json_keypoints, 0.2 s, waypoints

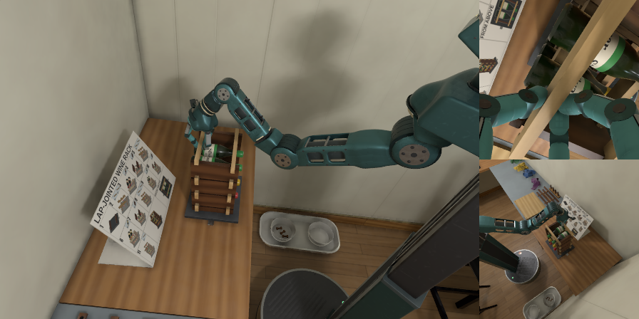R 619 219 323, 0 0 -100, -74 -67 0, 6, tips 0 -21 152, 6 4 147, -6 3 148. Base. Camera 34 710 1026, 45 -54 -71, -70 -71 10
{"arm": {"points": [618.5, 219.8, 442.6, 628.4, 228.3, 322.6, 608.9, 210.5, 322.6], "thumb": [0.0, -20.6, 152.0], "index": [6.3, 3.6, 147.4], "middle": [-5.8, 3.3, 148.2]}, "base": [0.0, 0.0, 0.000]}

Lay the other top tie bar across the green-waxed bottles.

{"arm": {"points": [618.6, 220.4, 437.5, 631.2, 230.8, 317.4, 606.2, 208.1, 317.6], "thumb": [0.0, 19.3, 122.4], "index": [-1.8, -17.4, 136.4], "middle": [7.2, -19.7, 132.2]}}
